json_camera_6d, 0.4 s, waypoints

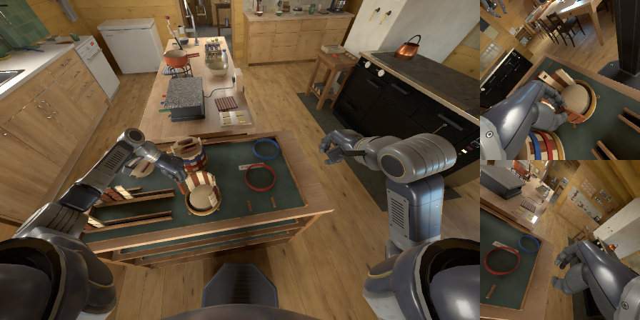R 270 -14 500, 0 44 90, 1 -90 44, 23, tips 15 28 124, 24 66 125, 7 66 125, -10 40 66, -22 39 59. L -269 85 698, 1 63 78, -98 -13 12, 5, tips 15 -37 124, 24 -56 125, 6 -57 125, -10 -43 56, -22 -42 51. Base. Head 0 52. Camera 772, 0 -62 -78
{"right": {"position": [0.270, -0.014, 0.500], "rotation": [-1.000, -0.008, 0.000, 0.007, -0.899, 0.439], "gripper": 0.023, "thumb": [0.015, 0.028, 0.124], "index": [0.024, 0.066, 0.125], "middle": [0.007, 0.066, 0.125], "ring": [-0.010, 0.040, 0.066], "little": [-0.022, 0.039, 0.059]}, "left": {"position": [-0.269, 0.085, 0.698], "rotation": [-0.177, 0.768, -0.616, -0.984, -0.129, 0.123], "gripper": 0.005, "thumb": [0.015, -0.037, 0.124], "index": [0.024, -0.056, 0.125], "middle": [0.006, -0.057, 0.125], "ring": [-0.010, -0.043, 0.056], "little": [-0.022, -0.042, 0.051]}, "base": [0.000, 0.000, 0.000], "head": [0.002, 0.900]}

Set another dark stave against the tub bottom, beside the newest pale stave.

{"right": {"position": [0.270, -0.014, 0.500], "rotation": [-1.000, -0.008, 0.000, 0.007, -0.899, 0.439], "gripper": 0.023, "thumb": [0.015, 0.028, 0.124], "index": [0.024, 0.066, 0.125], "middle": [0.007, 0.066, 0.125], "ring": [-0.010, 0.041, 0.065], "little": [-0.022, 0.039, 0.059]}, "left": {"position": [-0.260, 0.088, 0.701], "rotation": [-0.177, 0.774, -0.608, -0.979, -0.077, 0.187], "gripper": 0.000, "thumb": [0.016, -0.048, 0.121], "index": [0.023, -0.051, 0.123], "middle": [0.006, -0.051, 0.123], "ring": [-0.010, -0.042, 0.056], "little": [-0.021, -0.042, 0.051]}, "base": [0.000, 0.000, 0.000], "head": [0.003, 0.900]}
